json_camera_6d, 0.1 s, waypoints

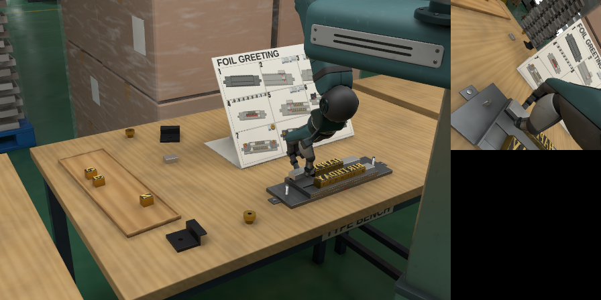R 185 45 1191, 12 85 51, -54 -37 75, 11, tips 15 28 124, 16 65 125, 6 44 67. Base. Camera 1450, 1 -90 -43
{"arm": {"position": [0.185, 0.045, 1.191], "rotation": [-0.830, 0.370, -0.417, -0.544, -0.369, 0.754], "gripper": 0.011, "thumb": [0.015, 0.028, 0.124], "index": [0.016, 0.065, 0.125], "middle": [0.006, 0.044, 0.067]}, "base": [0.000, 0.000, 0.000]}

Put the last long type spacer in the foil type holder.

{"arm": {"position": [0.188, 0.050, 1.195], "rotation": [-0.831, 0.369, -0.416, -0.541, -0.368, 0.756], "gripper": 0.000, "thumb": [0.015, 0.034, 0.123], "index": [0.016, 0.060, 0.124], "middle": [0.006, 0.044, 0.067]}, "base": [-0.001, 0.000, 0.000]}
